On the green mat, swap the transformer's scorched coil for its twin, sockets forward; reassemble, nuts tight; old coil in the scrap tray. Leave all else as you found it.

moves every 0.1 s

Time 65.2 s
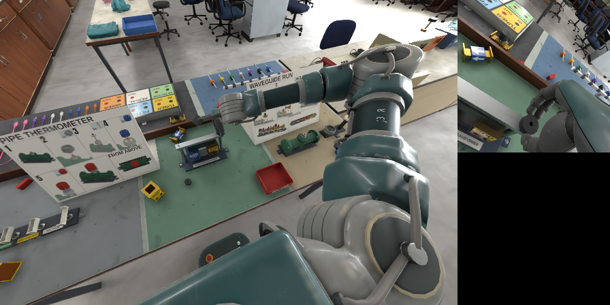C558 R489624354500600499473501596031t514523624i523569625m506569625r490542557l478541552e574547325 E476557

R498499498501560500500r500499504l501498506e448504522
R499499498500560500500t501500500r500500502l501500503e445499519
R499499498500561500500r500500502l500500503
R499499497500561500500l500500502e452502510
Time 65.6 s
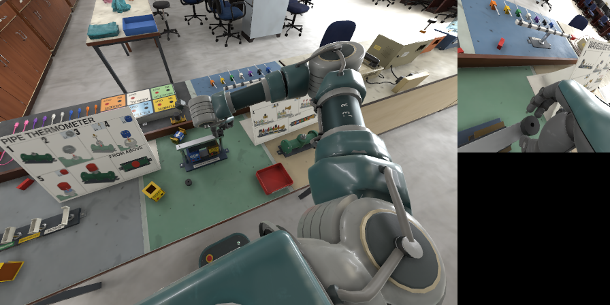C558 R489625354499600499553501585035t515521624i524572625m506571625r490541562l478540557e555550333 E476557

R500501497500560499500r500500502e452492507
R500499499500560499500r500500502e457480503
R499497499500561500500r500500502l501500501e464482501
R499499498500560500500r500500502e472493500
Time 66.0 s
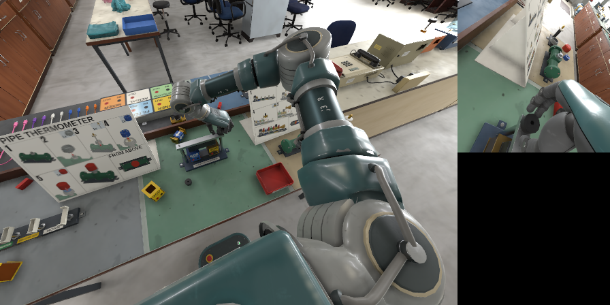C558 R490624353500600500599500517035t515521624i524572625m506571625r490541564l478540559e538544334 E476557

R500498499500560500500
R500499499500560500500r500499501l500499501
R501500499499560500500
R500500498500559500500e510512501
